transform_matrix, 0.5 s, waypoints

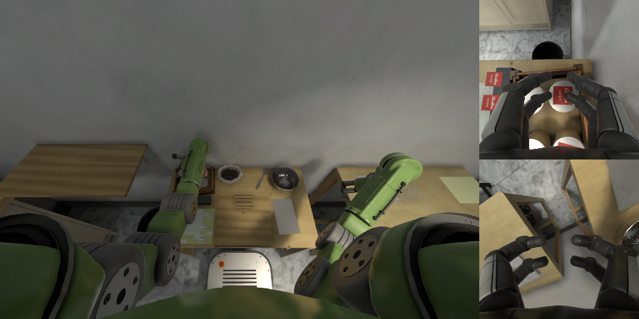R 367 -494 189, 0 0 -100, 43 90 1, 34, tips 18 -25 131, 18 25 131, -18 25 130, -18 -25 130. L 557 323 82, -6 57 -82, 100 -1 -8, 23, tips 18 19 146, 18 -19 147, -18 -20 146, -18 18 145. Base. Head 0 55. Camera 105 -2 858, 57 0 -82, 0 -100 0
right matrix: -0.902 0.431 0.003 0.367 0.431 0.902 0.004 -0.494 -0.001 0.005 -1.000 0.189; gripper: 0.034; thumb: 0.018 -0.025 0.131; index: 0.018 0.025 0.131; middle: -0.018 0.025 0.130; ring: -0.018 -0.025 0.130
left matrix: 0.053 0.997 -0.057 0.557 0.819 -0.011 0.574 0.323 0.571 -0.077 -0.817 0.082; gripper: 0.023; thumb: 0.018 0.019 0.146; index: 0.018 -0.019 0.147; middle: -0.018 -0.020 0.146; ring: -0.018 0.018 0.145
base: 0.000 0.000 0.000
head: -0.002 0.959

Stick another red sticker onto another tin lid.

right matrix: -0.901 0.433 0.007 0.367 0.433 0.901 -0.001 -0.494 -0.007 0.002 -1.000 0.189; ring: -0.018 -0.026 0.131
left matrix: 0.058 0.996 -0.065 0.549 0.819 -0.011 0.573 0.323 0.570 -0.086 -0.817 0.076; gripper: 0.032; thumb: 0.018 0.024 0.146; index: 0.018 -0.024 0.147; middle: -0.018 -0.024 0.146; ring: -0.018 0.032 0.148
